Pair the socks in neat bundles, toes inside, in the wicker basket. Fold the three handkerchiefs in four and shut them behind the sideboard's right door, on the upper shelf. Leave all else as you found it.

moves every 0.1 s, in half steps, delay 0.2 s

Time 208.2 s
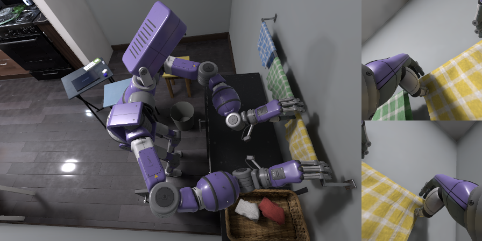C558 R587647284598517496517402499033t515522624i521570626m504571625r488572621e467646265 L589647337598518496482598501034t515478624i521429625m504429625r487429622e512657410

Rt500504500i500493499m500495500r500496500 Lt500496500i500504500m500504500r500505500
Rt500504500i500494500m500495500r500496500 Lt500496500i500504500m500504500r500505500
Rt500504500i500496500m500494500r500496500 Lt500496500i500504500m500504500r500505500
Rt500505500i500495500m500494500r500496500 Lt500496500i500504500m500504500r500505500
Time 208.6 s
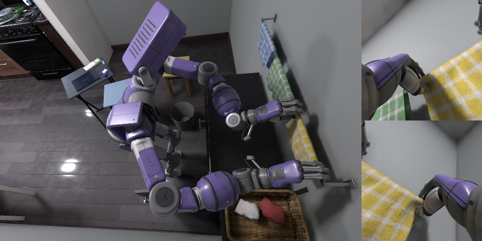C558 R587647284598517496517402499020t515527624i521561625m504564626r488567621e467646265 L589647337598518496482598501023t515472624i521434625m504434625r487435622e512657410

Rt500505500i500495500m500494500r500496500 Lt500496500i500504500m500504500r500505500
Rt500505500i500495500m500494500r500496500 Lt500496500i500504500m500504500r500506500
Rt500505500i500493500m500494500r500496500 Lt500496500i500504500m500505500r500506500
Rt500507499i500492499m500493499r500496500 Lt500495500i500504500m500505500r500500499
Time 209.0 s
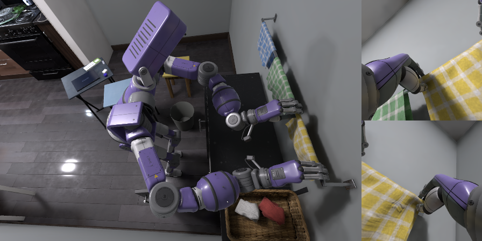C558 R587647284598517496517402499012t515531625i521558626m504558626r488562621e467646265 L589647337598517496483598501014t515468624i521439625m504439625r487441622e512657410

Rt500503499i499490498m500492498r500496500 Lt500495500i500504500m500505500
Rt500506499i499493498m500496498r500495500 Lt500493499i500505500m500506499
R503504499500500500500t501513497i499490497m501495497r500491500 Lt500497499i500507500m500507499
Rt502520494i499487495m501493496r500491500 Li500508499m500503499
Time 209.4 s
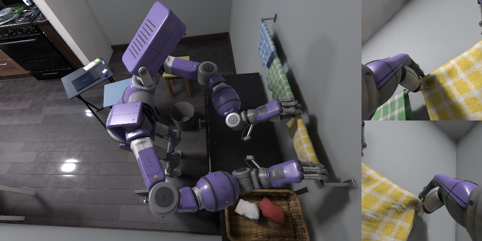C558 R586647284598517496517401499011t515530626i521556627m503556627r488556621e466646265 L589647337598517496483598501011t515467625i521441626m504441627r487441621e512657410

Rt502525492i498484494m501491496r500497499 Lt500492498i500506498m501505498
Rr501495498 L503504499500500500500t501484496i499509496m501507497
Lt502478493i499513495m501508496r500501500
Rr501496498 L503502499t502478493i499514495m500509496
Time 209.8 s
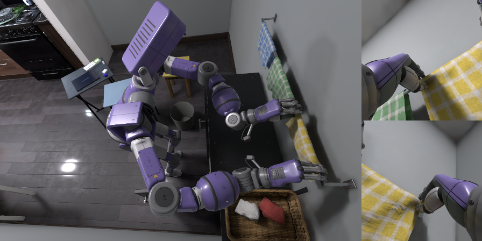C558 R586646284599516496516401499010t514529626i520554626m504554626r487553622e467646265 L589647337598517496483599500009t515466625i521441627m504441627r487441621e512657410

hold
Lr501502499
hold
hold
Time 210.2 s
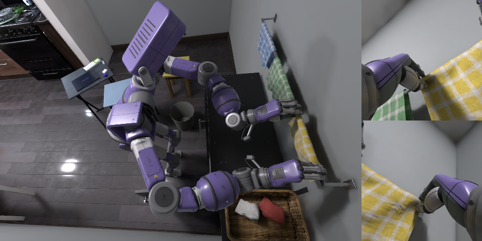C558 R586646284599517496517401499010t514529626i520554626m504554626r488553622e467646265 L589647337598517496483599501008t515465625i522441627m503441627r487441621e512657410

Lm501509496r500501500
hold
hold
hold
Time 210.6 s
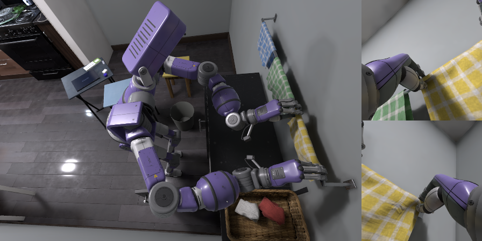C558 R586646284599517496517401499010t514529626i520554626m504554626r488553622e467646265 L589647337598517496483599501008t515465625i522441627m503442627r488441621e512657410

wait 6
R501508498 L501502498
L498500499
R498508499 L496500499r500502499
R496506499 L496500499
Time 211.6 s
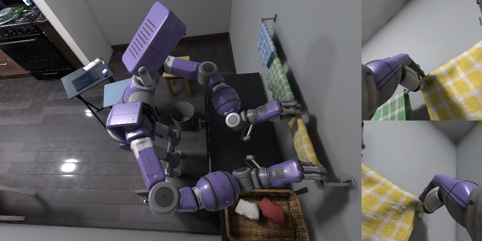C558 R586646284599517496517401499010t514529626i520554626m504554626r488553622e466646265 L589647337598517496483598501008t515465625i522441627m504441627r488441621e512657411

R494506498r500497498 L494500500
R492506499 L492500499
L490498498
R490506498 L487498499r500501500
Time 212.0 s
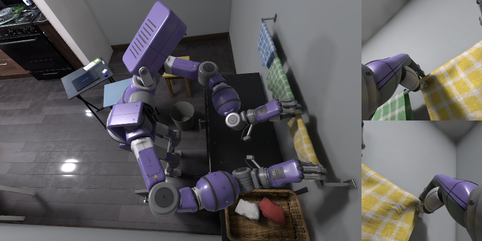C558 R586646284599517496517401499010t514529626i520554626m504554626r487554622e466646265 L589647337598517496483598501008t515465625i522441627m504441627r488441621e512657411

R487506499t503526492 Lt502479492
R486504499r501497499 L486498499
R486504499i500484494 L484496498r500502499
R483504500m500491496 L483496500m501510495
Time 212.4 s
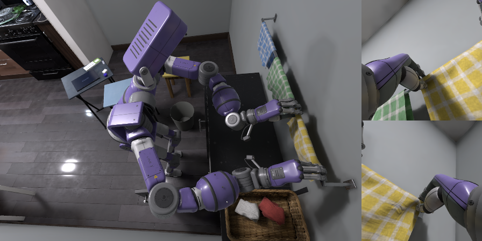C558 R586646284599517496517401499010t514530626i520555627m504555627r487554622e465646264 L588647337598517497483598501009t515464625i522440627m504441627r487441622e512657411

R483504500 L481496499
R483502500 Li498516494
Rt502522493i500483494 L490500498t501481494i498514495
R503504499t501515495i500488496m501495498 L502502501t501488496m500504499
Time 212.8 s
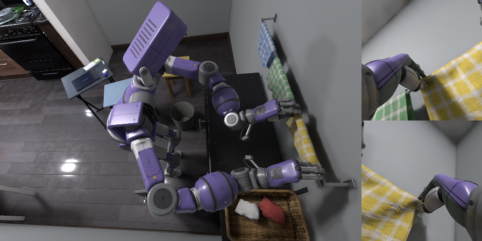C558 R583646284599517496516401499000t515538624i520552626m504553626r488551621e463646264 L585647337598517496483599501000t515459624i522445626m504445625r487443621e512657412

R499502502t501516494i499487495 L500502500t501487495m500505498
R497502503t501517494i499487495m500495498 L496500500t501486494i499510496
R497500501t502518493i499486495 L496500500t501485494i499511496
R496498499 L496500500
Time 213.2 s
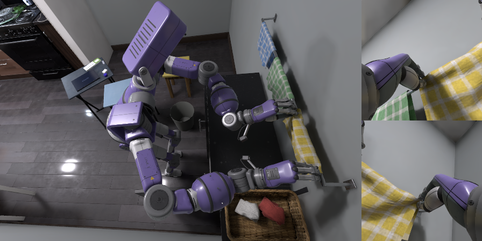C558 R582647285598517496517401499000t515537625i521551626m504551626r488551621e463646263 L585647337598517496483599501000t515459624i521445626m504446625r488443621e512657412

R496498499t501519493m501495497 L496498500
R496500500 L496498500
R496500500 L496500500
R496500500 L496500500
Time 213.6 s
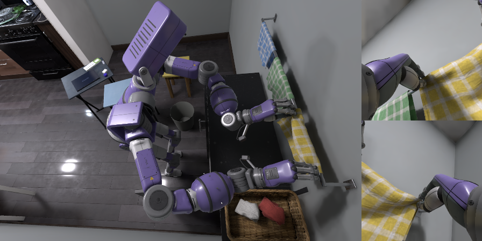C558 R582646284598517496517401499000t515538624i521551626m504550625r488551621e462646263 L584646337598517496483598501000t515459624i521446626m504446625r488443621e513657412

R496498500 L496500500
R496498500 L496500500
hold
hold
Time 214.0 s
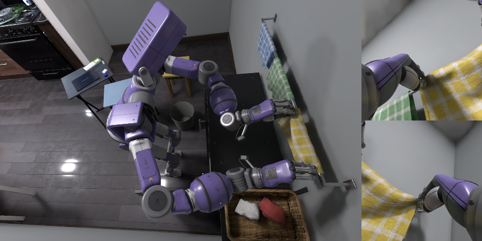C558 R581646284598517496517401499000t515538624i521551626m504551625r488551621e461646263 L583646337598517496483599501000t515459624i521446626m504446625r488443621e513657413

hold
hold
hold
hold
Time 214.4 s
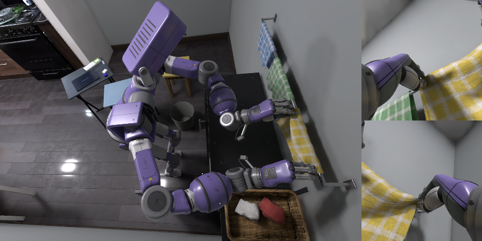C558 R581646284598517496517401499000t515538624i521551626m504551625r488551621e461646263 L583646337598517496483598501000t515459624i521446626m504446625r488443621e513657413

hold
hold
hold
hold
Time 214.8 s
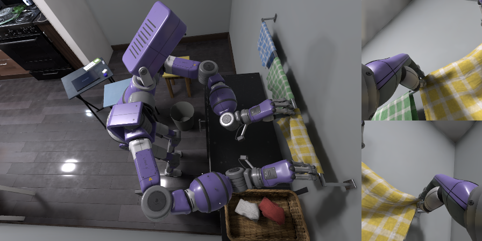C558 R581646284598517496517401499000t515538624i521551626m504551625r488551621e461646263 L583646337598517496483598501000t515459624i521446626m504446625r488443621e513657413

hold
hold
hold
hold
